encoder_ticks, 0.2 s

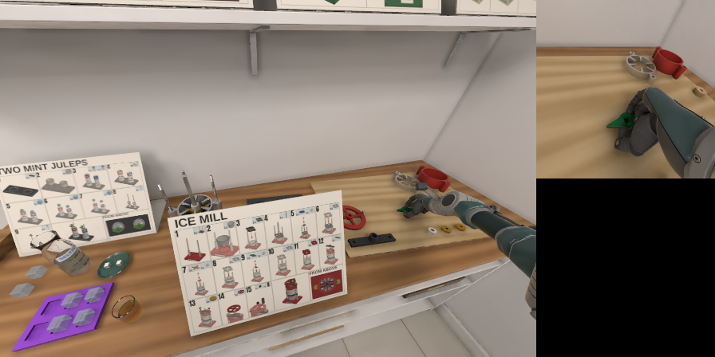R joints 78 57 -102 41 118 -28 11, 679 -541 8, 22 29 -93, 84 -54 3, 15, tips 17 25 107, 18 67 108, 6 44 64, -9 41 58, -21 41 52. Torso joints 635. Base. Head 3 37. Camera 140 -1 571, 79 4 -61, 5 -100 0
2933,2697,884,2514,3386,1730,2177,15,17,25,107,18,67,108,6,44,64,-9,41,58,-21,41,52,635,0,0,2048,2080,2472

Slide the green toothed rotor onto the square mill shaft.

2965,2715,869,2546,3354,1721,2213,1,16,27,106,18,62,106,6,45,63,-10,42,57,-21,41,52,635,0,0,2048,2080,2472
